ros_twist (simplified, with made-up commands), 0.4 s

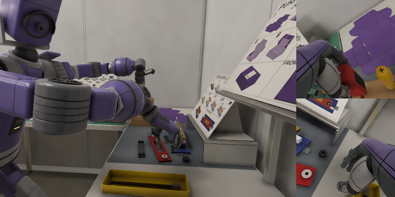R 585 41 102, 0 17 -99, 100 1 0, 31, tips 14 24 124, 23 69 125, 6 69 125, -10 40 66. L 431 619 216, 0 1 -100, 13 -99 -1, 35, tips 4 -21 123, 25 -70 125, 7 -73 126, -10 -43 56. Base. Camera 549 -587 382, -6 99 -16, 100 6 2

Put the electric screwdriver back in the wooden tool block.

right_twist: {linear: {x: 0.000, y: 0.000, z: 0.000}, angular: {x: 0.00, y: 0.00, z: 0.00}}
right_gripper: {position: 0.031}
right_thumb: {thumb_x: 0.000, thumb_y: 0.000, thumb_z: 0.000}
right_index: {index_x: 0.000, index_y: 0.000, index_z: 0.000}
right_middle: {middle_x: 0.000, middle_y: 0.000, middle_z: 0.000}
right_ring: {ring_x: 0.000, ring_y: 0.000, ring_z: 0.000}
left_twist: {linear: {x: 0.000, y: 0.000, z: -0.014}, angular: {x: 0.00, y: 0.00, z: 0.00}}
left_gripper: {position: 0.038}
left_thumb: {thumb_x: -0.011, thumb_y: 0.051, thumb_z: 0.010}
left_index: {index_x: 0.003, index_y: -0.023, index_z: 0.004}
left_middle: {middle_x: 0.002, middle_y: -0.032, middle_z: 0.008}
left_ring: {ring_x: 0.000, ring_y: 0.000, ring_z: 0.000}
cmd_vel: {linear: {x: 0.000, y: 0.000}, angular: {z: 0.000}}
